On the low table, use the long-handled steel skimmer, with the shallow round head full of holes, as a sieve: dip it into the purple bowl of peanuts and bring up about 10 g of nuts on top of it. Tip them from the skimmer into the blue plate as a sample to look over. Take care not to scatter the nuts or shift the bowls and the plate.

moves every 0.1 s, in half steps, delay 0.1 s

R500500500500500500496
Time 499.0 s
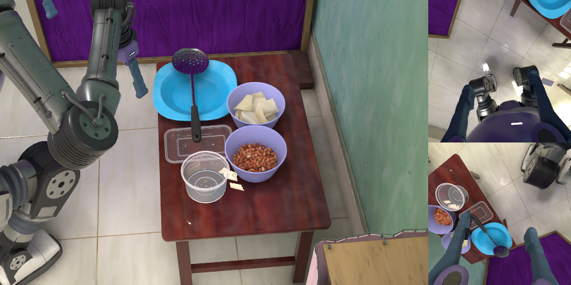C550 R445754503500600500424500565100e440705424 L389743559500600500576500435100e335694618

R504506502499498496500
R508516504497494490490
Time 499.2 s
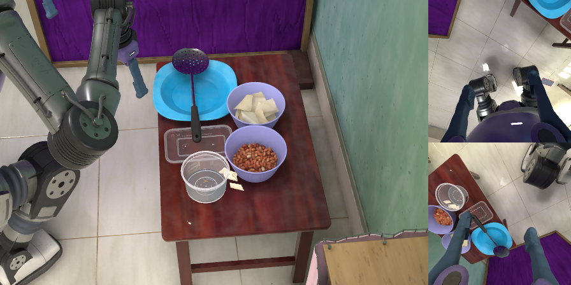C550 R445754503501600500424501565098e440705424 L389743559500600500576500435100e335694618

R515526506494492484500
R519532507493490477494
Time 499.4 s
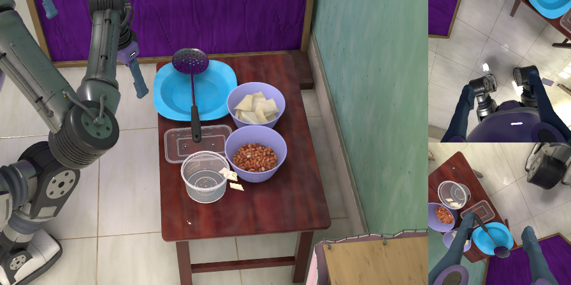C550 R446756504504600499423504564090e440706424 L389743559500600500576500435100e335694618

R522538508492486472500
R522540508491486471493
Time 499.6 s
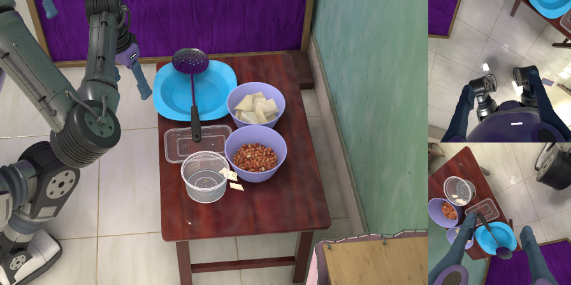C550 R448761505515599496421515559084e440708426 L389743559500600500576500435100e335694618

R523542509490486469500
R523540509490486469493
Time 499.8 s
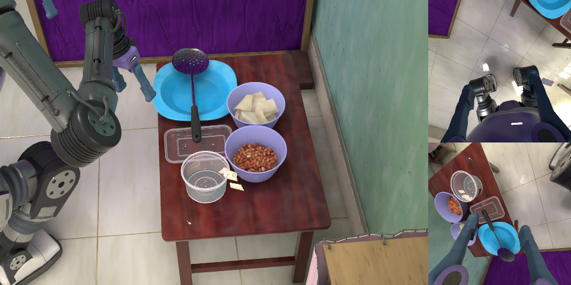C550 R451765505526596493420526554078e440710429 L389743559500600500576500435100e335694618

R522538508490484469500
R521538509490484469493
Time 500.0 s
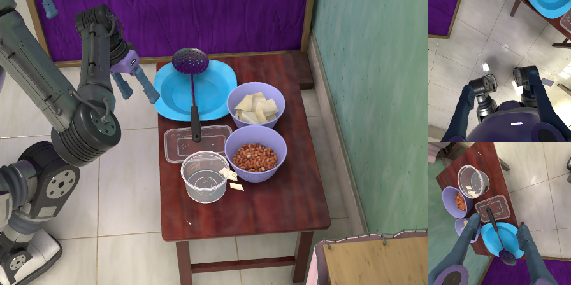C550 R453769506535593491420535550071e439713431 L389743559500600500576500435100e335694618

R522538510490484469500
R525538511491484468494
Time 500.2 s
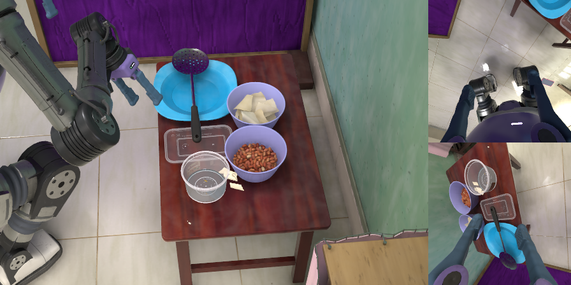C550 R456774507549587490423548541064e438716434 L389743559500600500576500435100e335694618

R523540509491484468500
R522538510491484468493
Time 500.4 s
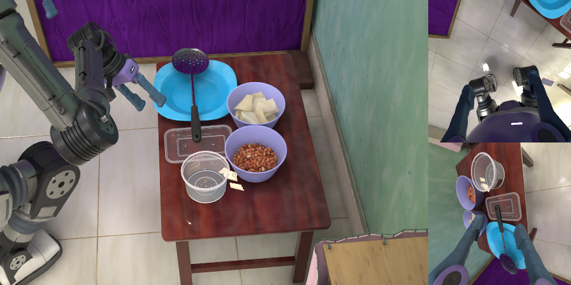C550 R458777508557581490426557536058e437718436 L389743559500600500576500435100e335694618

R522538510490484469500
R521538509490486469494
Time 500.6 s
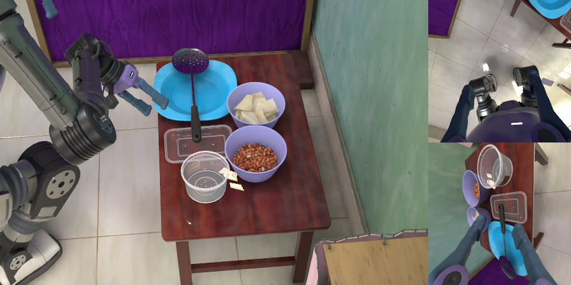C550 R461783510570571491433569528052e436720438 L389743559500600500576500435100e335694618

R521536509491486468500
R522536510491484471493
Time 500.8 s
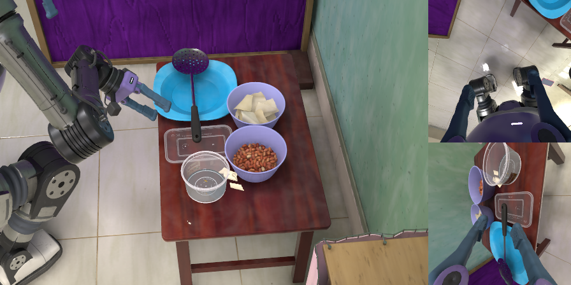C550 R464787511578562492441577521046e434723441 L389743559500600500576500435100e335694618

R522538510491484471500
R520538512490484469493
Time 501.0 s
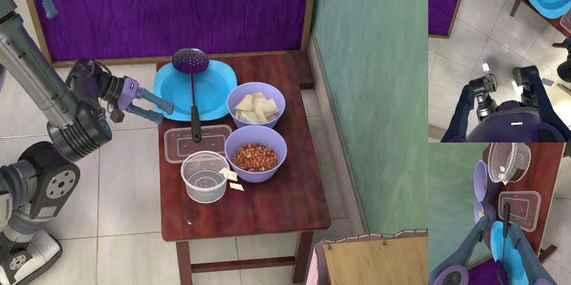C550 R466791512585552495449585515039e433725444 L389743559500600500576500435100e335694618

R519538510490484469500
R519538510491486471495
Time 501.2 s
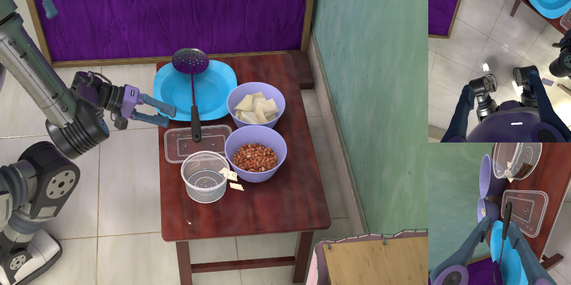C550 R469795513591541498459591509032e431728447 L389743559500600500576500435100e335694618

R519534510492488475500
R516530510492488478500
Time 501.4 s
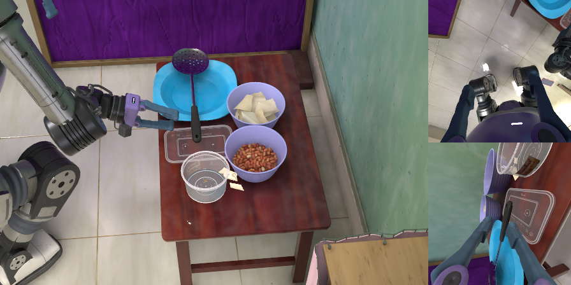C550 R470799514594533501467594505028e429730452 L389743559500600500576500435100e335694618

R512526508493490482500
R508518506495492488500
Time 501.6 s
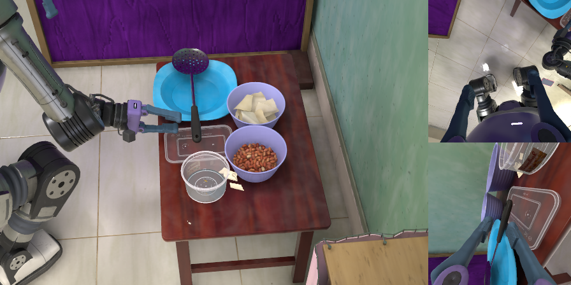C550 R473803515597523505477597499027e427732456 L389743559500600500576500435100e335694618

R504510502498496494500
R502504499500498497497
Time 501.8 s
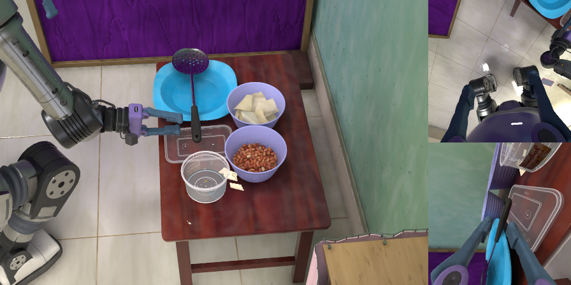C550 R473805516598519507481598497027e425734459 L389743559500600500576500435100e335694618

R500500500
hold
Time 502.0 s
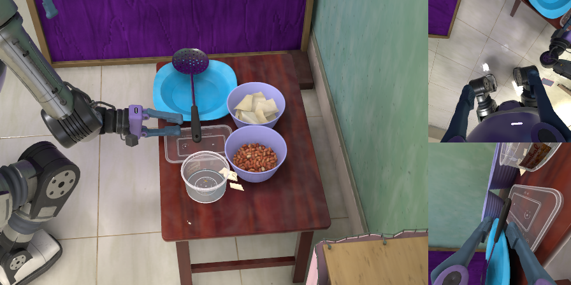C550 R473805516598519508482598497027e425734459 L389743559500600500576500435100e335694618

hold
hold
R510510499
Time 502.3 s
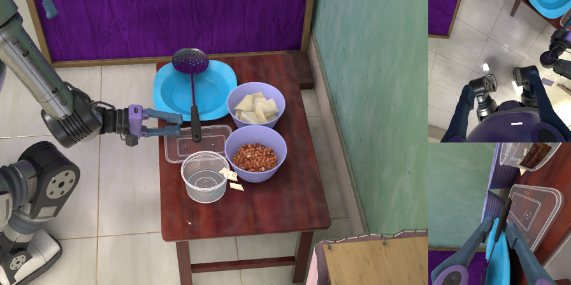C550 R473805516598519508482598497024e425734459 L389743559500600500576500435100e335694618

R521520500
R529518504
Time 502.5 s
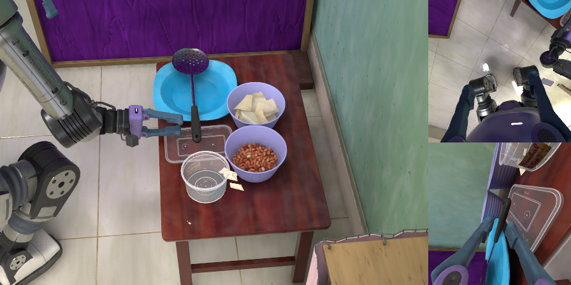C550 R474805516598519508481598497024e425734460 L389743559500600500576500435100e335694618

R531512503
R534506503
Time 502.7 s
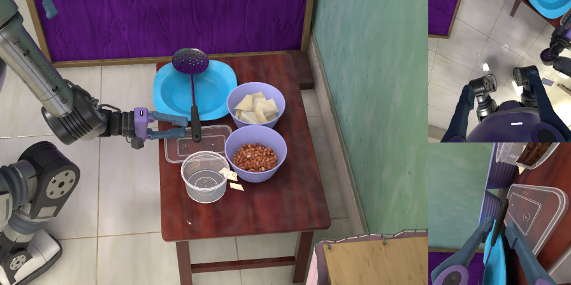C550 R477807516598518508482598497024e425735462 L389743559500600500576500435100e335694618

R534502503
R528500502
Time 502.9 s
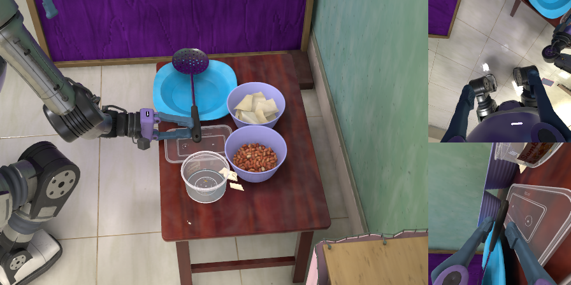C550 R481808516598518508482598498024e426734464 L389743559500600500576500435100e335694618

R521500500
hold
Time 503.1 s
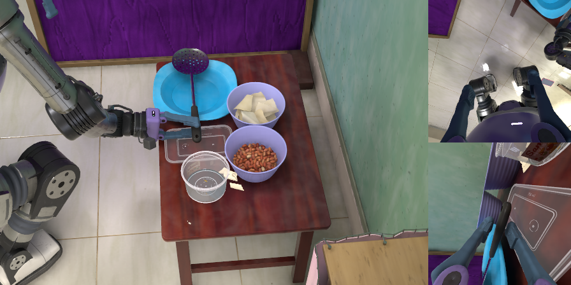C550 R484809516598519508482598497024e427734465 L389743559500600500576500435100e335694618

hold
R500500500501500502476
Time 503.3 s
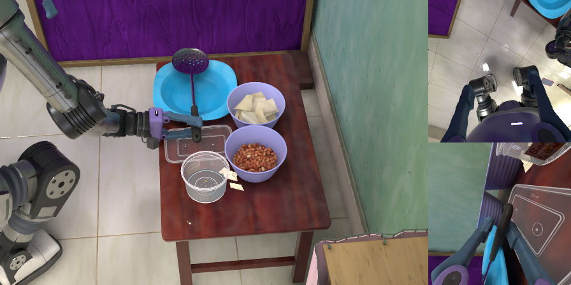C550 R486808517598519508482598497024e427734465 L389743559500600500576500435100e335694618

hold
hold
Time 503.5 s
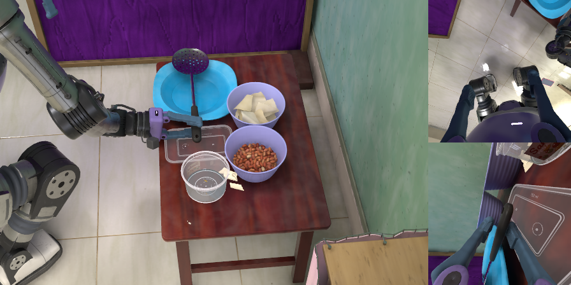C550 R486808517598519508481598498024e427734465 L389743559500600500576500435100e335694618

hold
hold
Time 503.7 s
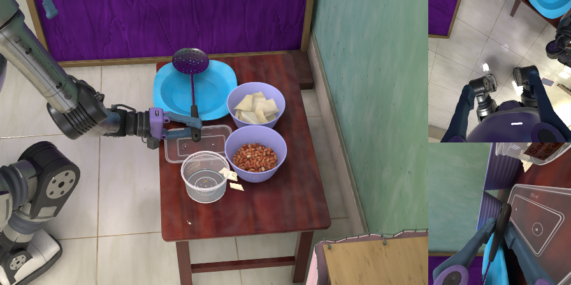C550 R486809516598519508481598498013e427734465 L389743559500600500576500435100e335694618

hold
hold
R500500500500500500500
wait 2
R500470500497500500500
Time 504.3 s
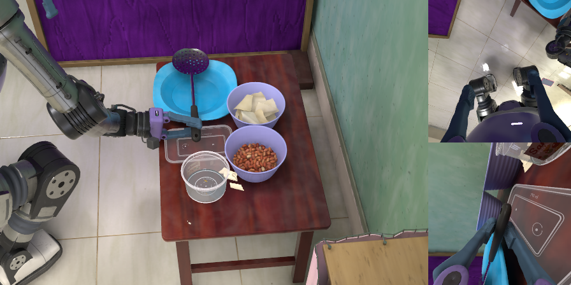C550 R486809516598519508481598498013e427734465 L389743559500600500576500435100e335694618

R503440497492500499500e535476457
R505422488490500498500e544466447
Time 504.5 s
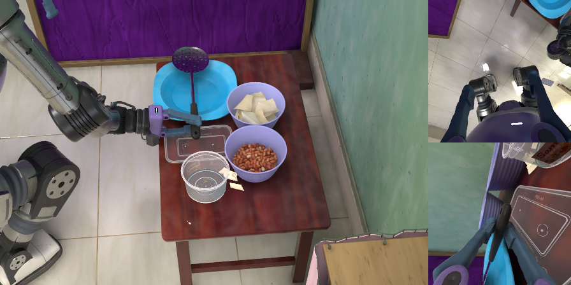C550 R486804516598520507481598495013e428733462 L389743559500600500576500435100e335694618

R508414475489502496500
R511414454485504494500
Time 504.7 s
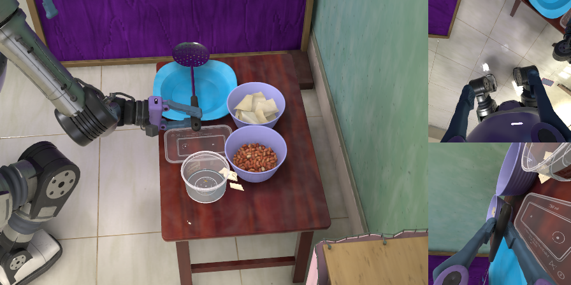C550 R486795515598520506481598491013e433729456 L389743559500600500576500435100e335694618

R514420433482506494500
R518426422481508493500
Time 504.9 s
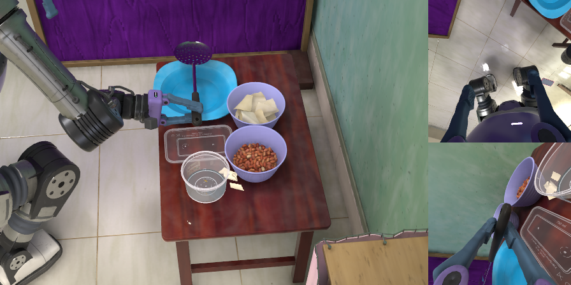C550 R488786509598519504482597485013e438724449 L389743559500600500576500435100e335694618

R518428419481510493500
R518428419481510493500
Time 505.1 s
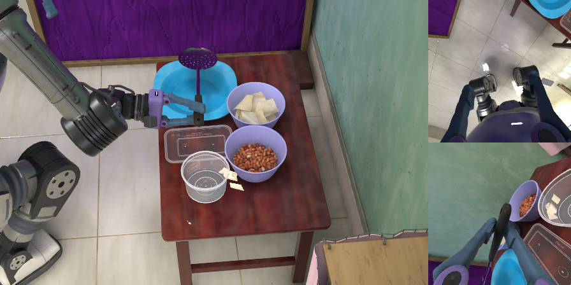C550 R489780502599517500483596479013e441718441 L389743559500600500576500435100e335694618

R517430420481508493500
R516430423481508493500
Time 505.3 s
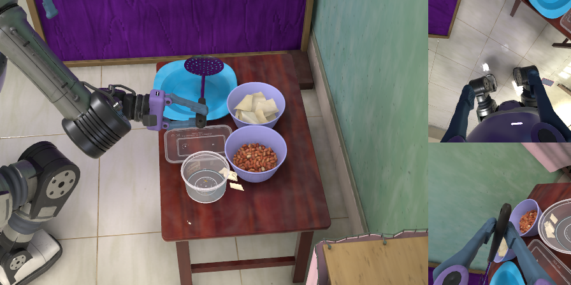C550 R491770491599514495485594471013e444712435 L389743559500600500576500435100e335694618

R515432425479510494500
R517436428478510495500e525432471
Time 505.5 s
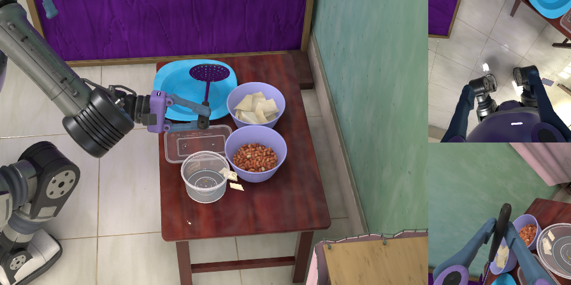C550 R492764484599512492486593466013e446704429 L389743559500600500576500435100e335694618

R520438431476510497500
R523442434476510499500
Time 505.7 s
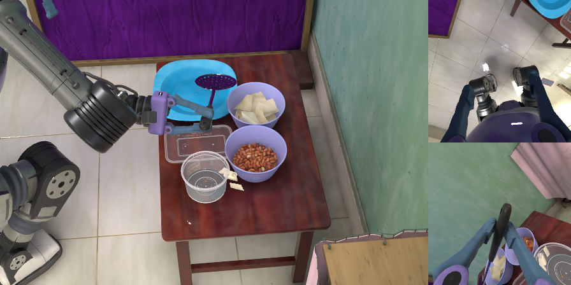C550 R494757476599510488486589458013e449696426 L389743559500600500576500435100e335694618

R525446437473510502500
R527450443471510503500
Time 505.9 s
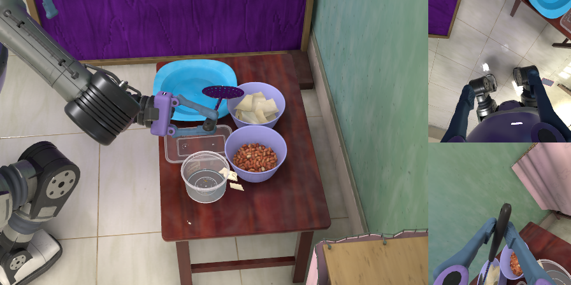C550 R497750469598509483484585450013e451688423 L389743559500600500576500435100e335694618

R530452446470510505500
R531456450470510505500
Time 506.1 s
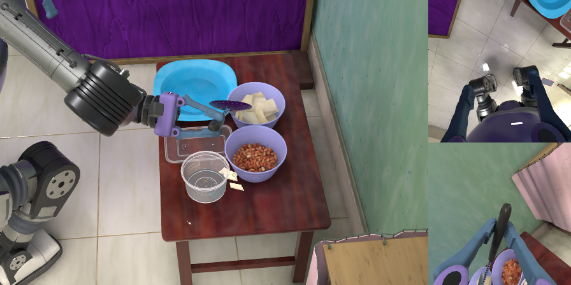C550 R500745462597508479481578441013e453680421 L389743559500600500576500435100e335694618

R532458452470510505500
R532462457473510505500
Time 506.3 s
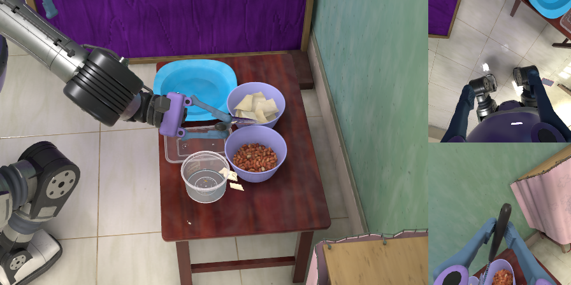C550 R503740457596507474477570433013e454674421 L389743559500600500576500435100e335694618

R529466463475510505500
R524476472481508503500
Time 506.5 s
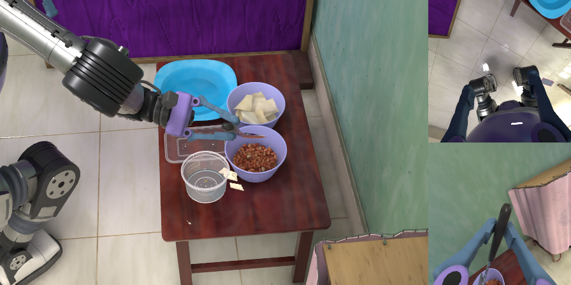C550 R507734451595506469472560425013e455668420 L389743559500600500576500435100e335694618

R516486481488504502500
R508494491494502500500
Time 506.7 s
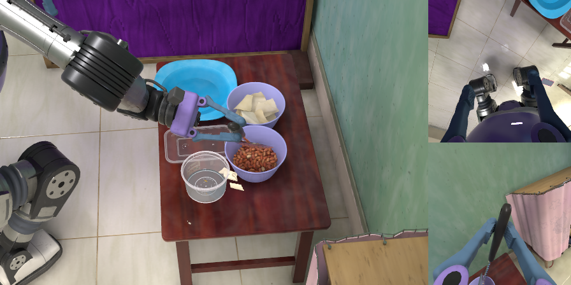C550 R509733448594505467470555422013e455665420 L389743559500600500576500435100e335694618

hold
hold
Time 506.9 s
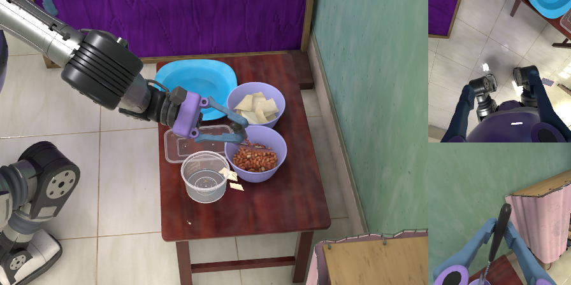C550 R510732447594504466469553421013e455664420 L389743559500600500576500435100e335694618

hold
R498518501501500502500
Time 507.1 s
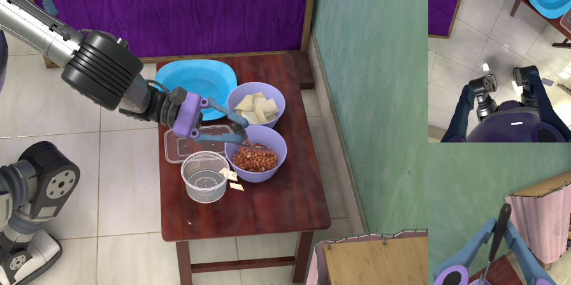C550 R510732447594504466469553421013e455664420 L389743559500600500576500435100e335694618

R500540500
R502554499501498502500
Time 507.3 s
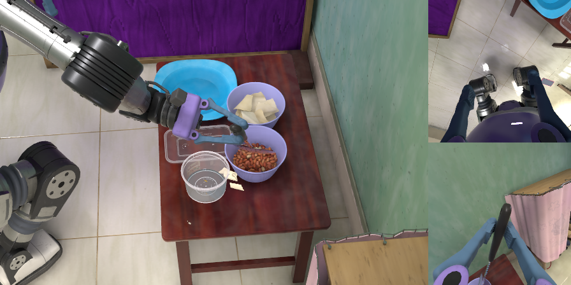C550 R510735447594505466469553422013e455666420 L389743559500600500576500435100e335694618

R501558502
R500550503503500500500
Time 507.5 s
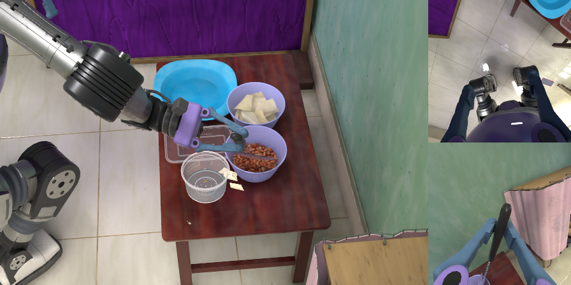C550 R511741447594505466469553421013e455671420 L389743559500600500576500435100e335694618

R501540504506500500500
R501530507
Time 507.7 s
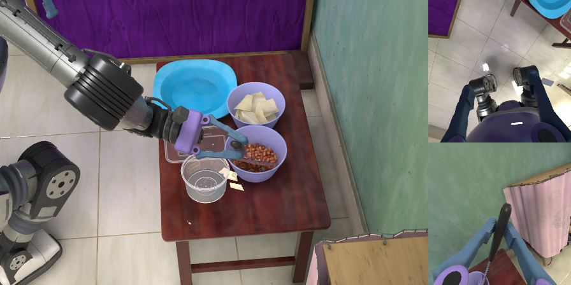C550 R511746447594505466469554422013e454677421 L389743559500600500576500435100e335694618

R501526507504500499500
R502524506507500499500
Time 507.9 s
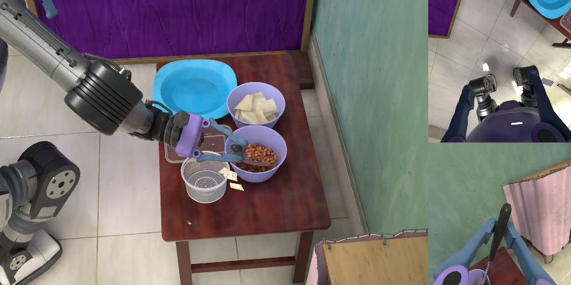C550 R511749448594506466469555423013e453680421 L389743559500600500576500435100e335694618

R500524503507500499500
R499526498509500498500
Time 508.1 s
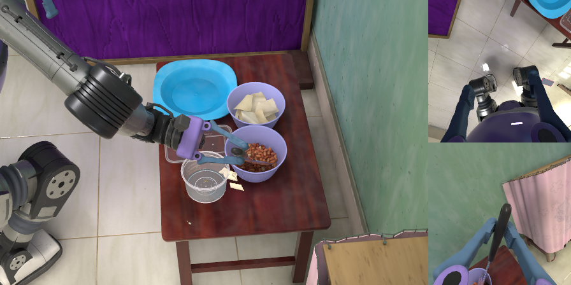C550 R511752449594506466469558425013e453683422 L389743559500600500576500435100e335694618

R498528494512500498500
R496534485517500496500
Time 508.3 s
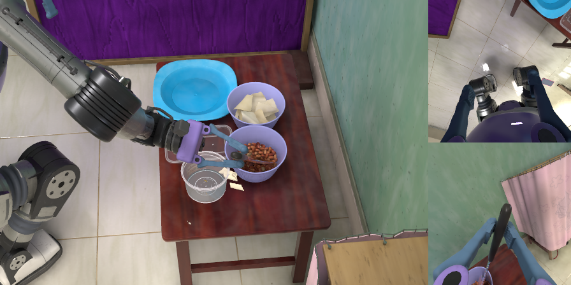C550 R511755448594506467470561427013e452685422 L389743559500600500576500435100e335694618

R492540475523500493500
R490546467526500494500
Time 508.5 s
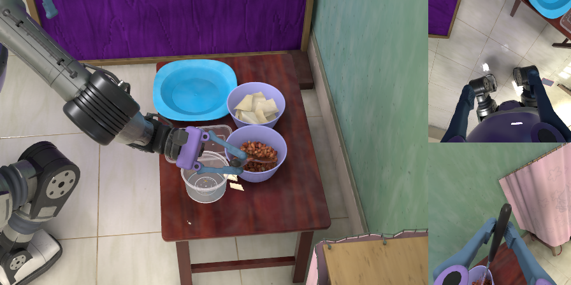C550 R510759446594506467472567432013e451687422 L389743559500600500576500435100e335694618

R490548464528500492500
R490550467528500492500
